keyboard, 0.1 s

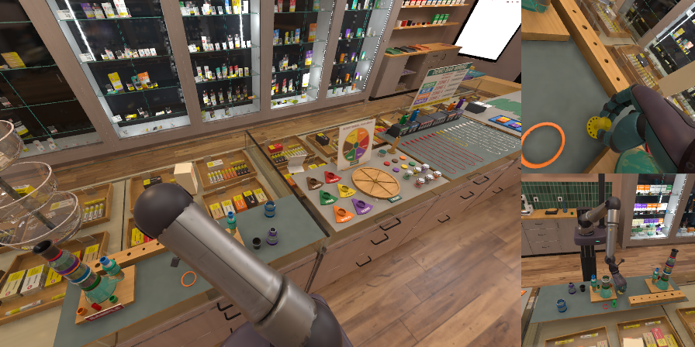R -293 825 426, 0 100 0, -81 0 59, 18, tips 15 29 124, 24 62 125, 7 62 125, -10 40 64, -21 39 58. Base. Camera 866, 0 66 75, 100 0 0

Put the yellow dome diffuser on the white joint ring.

> r6 x14 index -1 -1 0 ring 0 0 -2
